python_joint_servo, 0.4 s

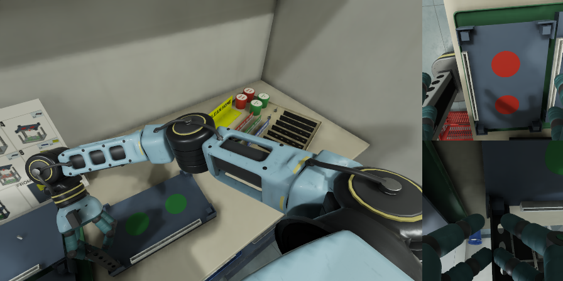R joints 77 -4 -94 54 -63 97 -24, 378 67 942, -63 7 -78, -14 -99 2, 14, tips 19 -15 131, 19 15 131, -19 7 128, -19 -7 128. L joints 98 101 -89 124 -81 97 14, 333 399 1056, -1 -9 -100, 99 -17 0, 112, tips 19 66 131, 19 -66 131, -19 -66 131, -19 66 131. Torso joints 745. Base. Head -39 46. Camera 116 -48 1446, 54 -44 -72, -63 -78 0
right.servo_j([1.346, -0.065, -1.639, 0.935, -1.108, 1.696, -0.414])
right.gripper.move(0.014)
right.move_thumb(0.019, -0.015, 0.131)
right.move_index(0.019, 0.015, 0.131)
right.move_middle(-0.019, 0.007, 0.128)
right.move_ring(-0.019, -0.007, 0.128)
left.servo_j([1.708, 1.760, -1.545, 2.169, -1.419, 1.694, 0.252])
left.gripper.move(0.112)
left.move_thumb(0.019, 0.066, 0.131)
left.move_index(0.019, -0.066, 0.131)
left.move_middle(-0.019, -0.066, 0.131)
left.move_ring(-0.019, 0.066, 0.131)
torso.move(0.745)
base.move(0.000, 0.000, 0.000)
head.move(-0.682, 0.804)

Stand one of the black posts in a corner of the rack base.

right.servo_j([1.341, -0.069, -1.642, 0.925, -1.112, 1.694, -0.421])
right.gripper.move(0.017)
right.move_thumb(0.019, -0.017, 0.131)
right.move_index(0.019, 0.017, 0.131)
right.move_middle(-0.019, 0.009, 0.128)
right.move_ring(-0.019, -0.009, 0.128)
left.servo_j([1.708, 1.758, -1.545, 2.168, -1.419, 1.695, 0.252])
